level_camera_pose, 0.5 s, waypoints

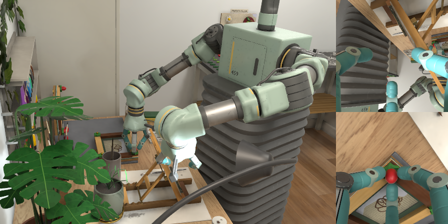R -88 701 1177, 0 100 0, -86 0 -51, 20, tips 0 -19 146, 15 8 146, -15 9 146. L 70 528 850, 13 75 65, -91 36 -22, 61, tips 0 39 147, 33 -19 146, -33 -19 146. Base. Camera 763, 3 42 91, 100 -6 0
R478675544500600500414500449020t500500500i500500500m500500500 L517632463513575565409536478061t500500500i500500500m500500500 B500500500

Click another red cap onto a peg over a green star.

R476670546499600500414499450034t500494501i507504501m494503501 Lm500499500
